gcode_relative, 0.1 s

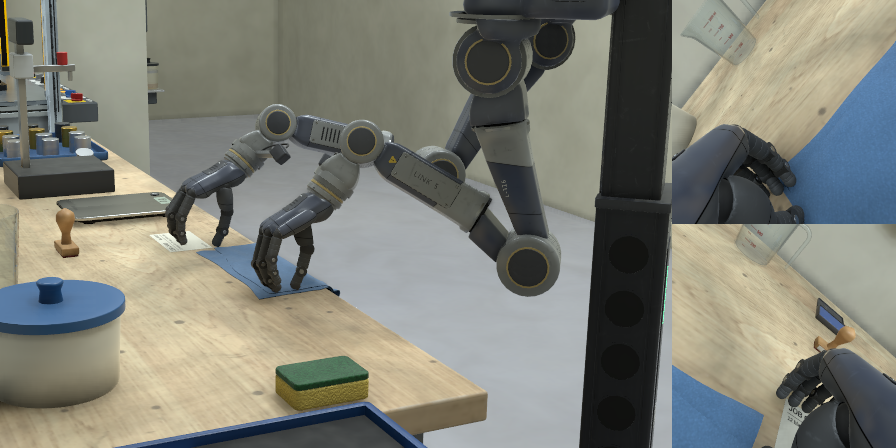R 589 132 924, 12 12 -98, 70 70 17, 47, tips 15 16 124, 21 77 125, 4 77 125, -13 78 122, -27 80 109. L 366 301 920, -3 9 -100, -84 -54 -2, 18, tips 15 -30 124, 21 -63 125, 4 -63 125, -12 -64 122, -28 -66 109. Camera -216 1766 1401, 31 -92 -24, -94 -33 1

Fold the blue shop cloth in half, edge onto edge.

T1 G91 G1 X0.0 Y0.0 Z0.0 A0.0 B0.0 C0.0 S46.8
T2 G91 G1 X-0.6 Y0.1 Z-0.3 A0.1 B0.1 C0.0 S17.5
